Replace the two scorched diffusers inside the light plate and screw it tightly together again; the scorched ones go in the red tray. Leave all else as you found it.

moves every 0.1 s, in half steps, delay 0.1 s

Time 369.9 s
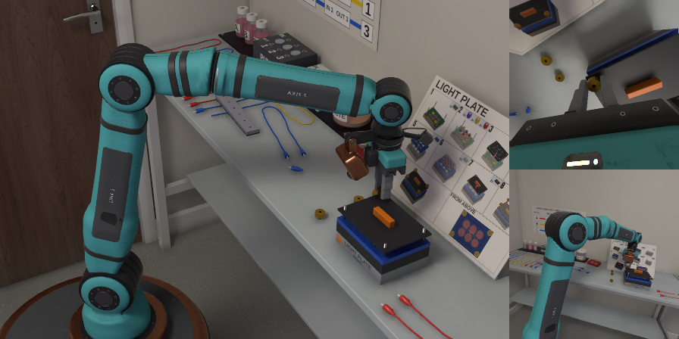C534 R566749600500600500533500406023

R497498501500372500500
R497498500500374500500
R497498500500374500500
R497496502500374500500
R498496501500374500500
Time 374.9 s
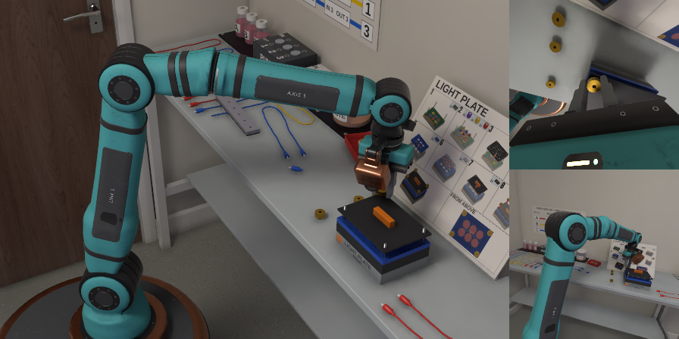C534 R566749600500600500582500443023

R497498500500626500500
R497498500500624500500
R497498501500590500500
R496498499500546500500
hold
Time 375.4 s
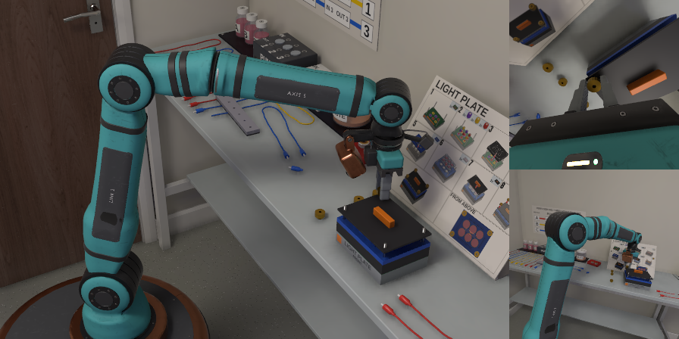C534 R566749600500600500507500400023

R496498500
hold
R496498500500498500510
R496498500500488500500
R498498502500472500500
R498498502500438500500
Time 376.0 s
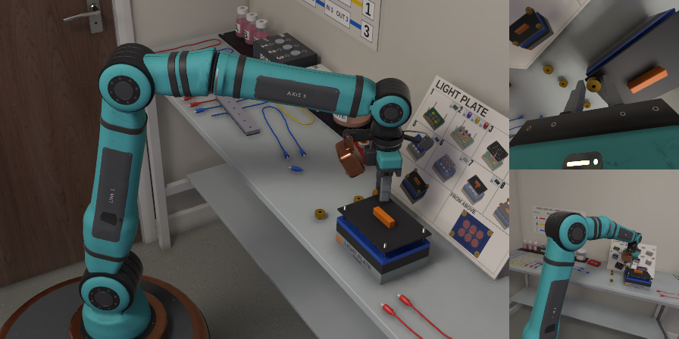C534 R566749600500600500507500400033

R498498502500404500500
R498496501500382500500
R497496501500374500500
R497496501500374500500
R497498500500374500500
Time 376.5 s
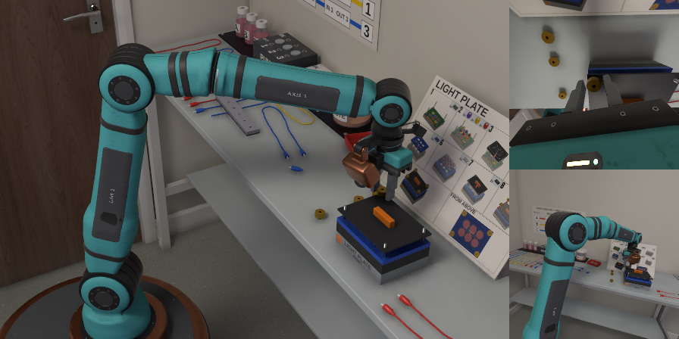C534 R566749600500600500564500424033

R498498501499374498500
R498498501499374498500
R496496503500374498500
R496496502500374500500
R498496501500374500500
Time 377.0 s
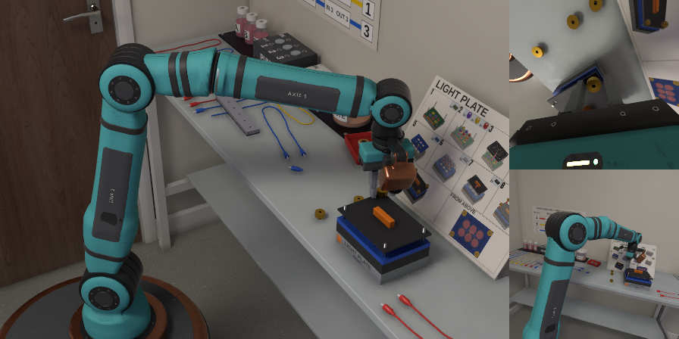C534 R566749600500600500597500525033

R497498501500374500500
R497498500501374498500
R497496500502374499500
R498496501500374500500
R498498501500374500500
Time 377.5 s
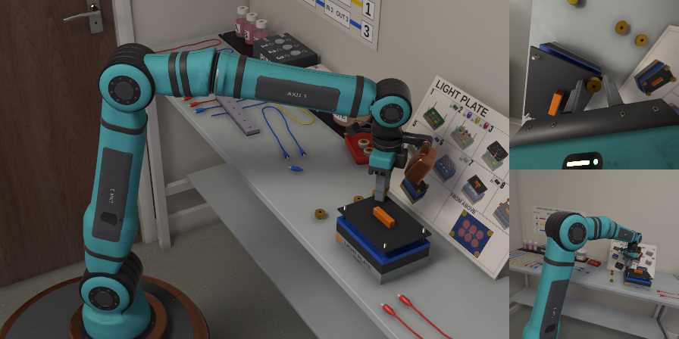C534 R566749600500600500529500596033

R498498502500374500500
R498496500500374498500
R497496501501374498500
R497498501500374500500
R497498500500374500500
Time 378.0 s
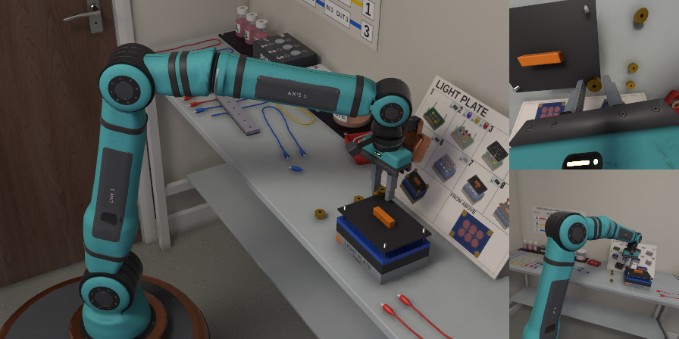C534 R566749600500600500434500575033

R498498501500374500500
R496496502500374500500
R496496501500374502500
R498498500500402502500
R498498500500446500500
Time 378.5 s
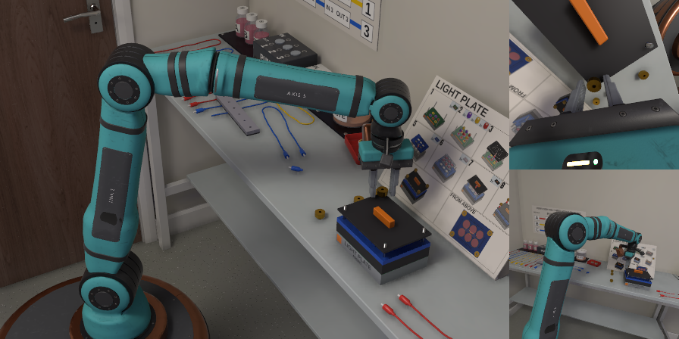C534 R566749600500600500401500483033

hold
hold
hold
R499498502500502500466
R499498502500514500500
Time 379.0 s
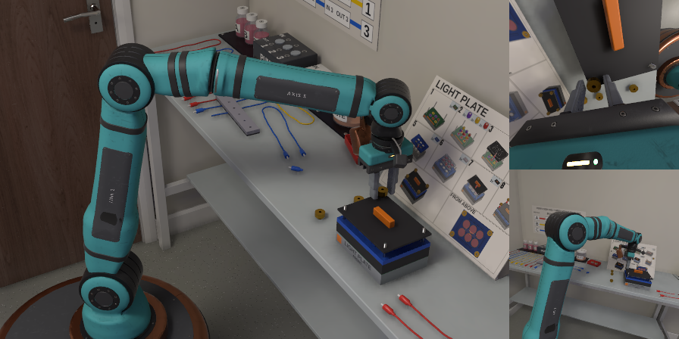C534 R566749600500600500408500460033

R497496501500534500500
R497496501500568500500
R497496501500600500500
R498496502500620500500
R498496502500626500500
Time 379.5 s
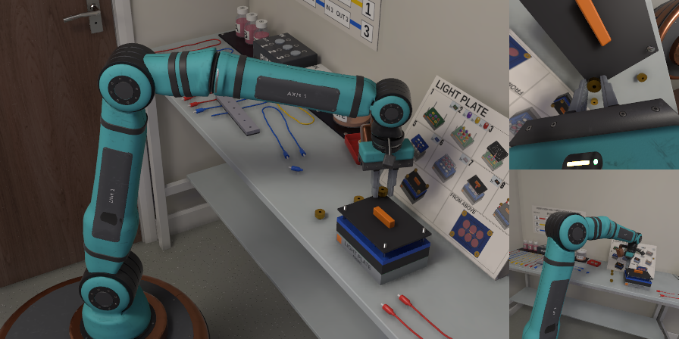C534 R566749600500600500400500497024

R498498502500626500500
R498498501500626500500
R498498501500626500500
R499498501500626500500
R499498502500626500500
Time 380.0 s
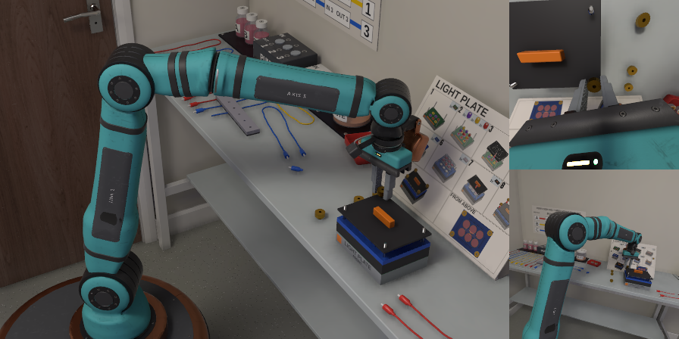C534 R566749600500600500445500584024

R499498502500626500500
R500498502500626500500
R500498500500626500500
R500498500500626500500
R500498500500626500500
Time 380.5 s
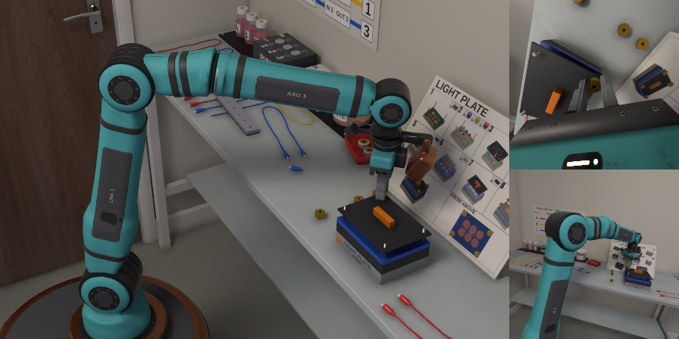C534 R566749600500600500542500591024

R500498500500626500500
R499498499499628499500
R498498499498628499500
R498498499500626500500
R498498500500626500500
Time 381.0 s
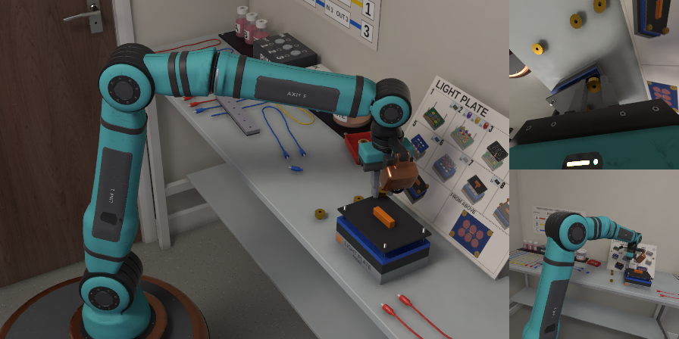C534 R566749600500600500599500511024

R498498500500626500500
R498498499500626500500
R497498499500626500500
R497498500500626500500
R497498500500624500500
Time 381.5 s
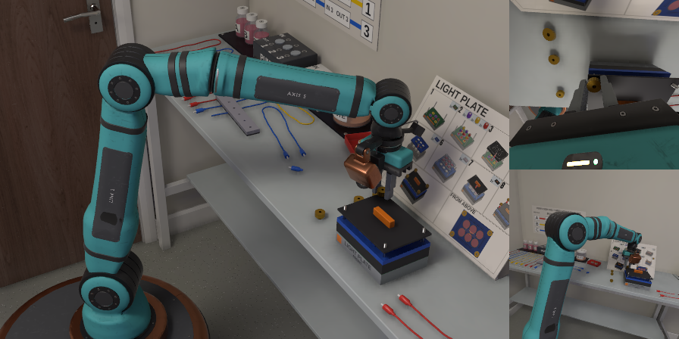C534 R566749600500600500562500421024

R497498501500590500500
R496498499500546500500
hold
hold
hold
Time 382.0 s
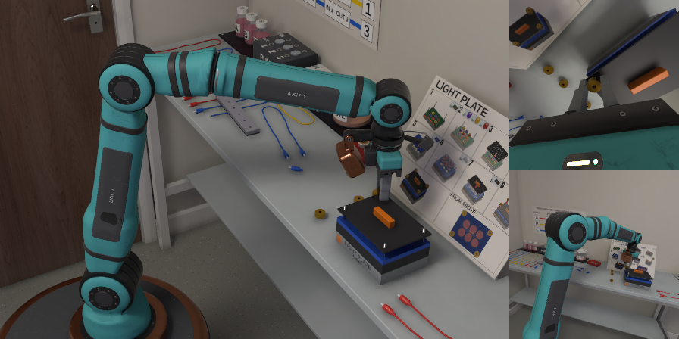C534 R566749600500600500506500400024

R496498500500486500510
R496498500500466500500
R498498500500430500500
R498496502500398500500
R498496501500380500500
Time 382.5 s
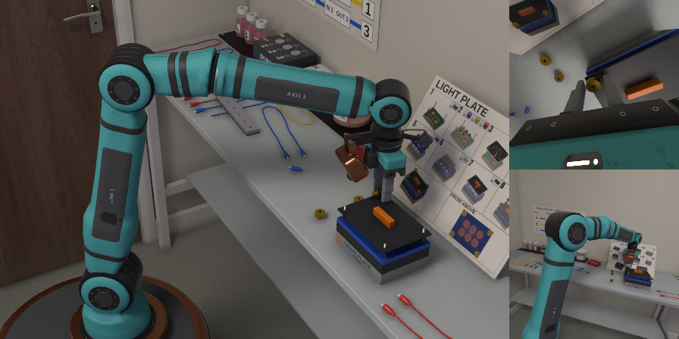C534 R566749600500600500534500406034

R496496503498374499500
R499498502498374499500
R499498501500374500500
R498498501500374500500
R496496501500374500500
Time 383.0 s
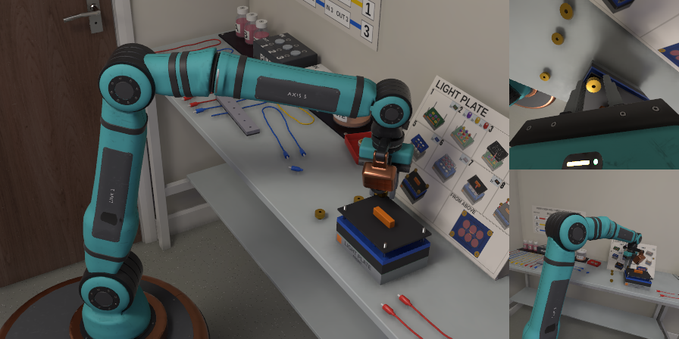C534 R566749600500600500598500478034

R496496502500374498500
R498496502500374498500
R498498501501374498500
R497498501500374500500
R497498500500374500500
